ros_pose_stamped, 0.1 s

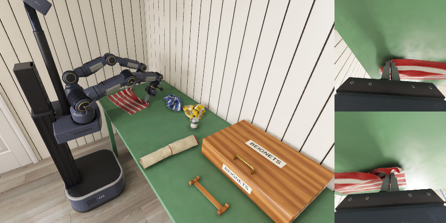R 555 -58 36, -55 0 -83, 1 -100 0, 2. L 554 239 32, -55 -1 -83, 1 -100 0, 2. Base. Camera 19 -1288 794, 43 72 -55, 85 -52 -1
right_pose: {position: {x: 0.5553, y: -0.0576, z: 0.0359}, orientation: {x: 0.958, y: 0.003, z: -0.288, w: 0.001}}
right_gripper: {position: 0.0025}
left_pose: {position: {x: 0.5538, y: 0.2392, z: 0.0324}, orientation: {x: 0.958, y: 0.003, z: -0.288, w: 0.003}}
left_gripper: {position: 0.0025}
base: {forward: 0.0000, left: 0.0000, turn_left: 0.000}

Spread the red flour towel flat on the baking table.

right_pose: {position: {x: 0.5618, y: -0.0586, z: 0.0451}, orientation: {x: 0.967, y: 0.003, z: -0.253, w: 0.000}}
right_gripper: {position: 0.0000}
left_pose: {position: {x: 0.5612, y: 0.2404, z: 0.0338}, orientation: {x: 0.964, y: 0.003, z: -0.264, w: 0.003}}
left_gripper: {position: 0.0000}
base: {forward: 0.0000, left: -0.0001, turn_left: 0.000}
